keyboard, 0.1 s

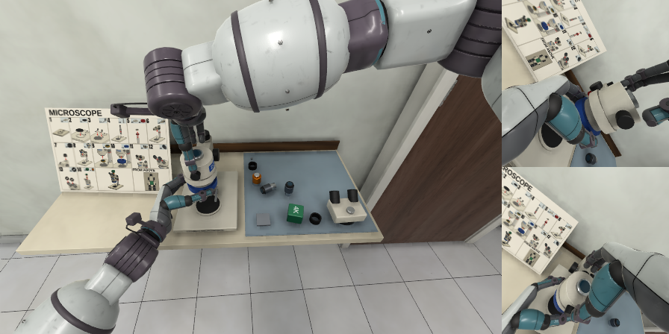R -150 357 449, 2 100 1, -8 0 100, 99, tips 21 -1 153, 34 118 154, 9 118 154. L -153 483 441, 82 2 57, 56 -16 -81, 86, tips 20 -11 156, 34 -114 157, 9 -121 155. Base. Head -3 43. Camera 1352, 0 68 73, 100 0 0

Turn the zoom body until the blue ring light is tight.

R> q9 L> x15
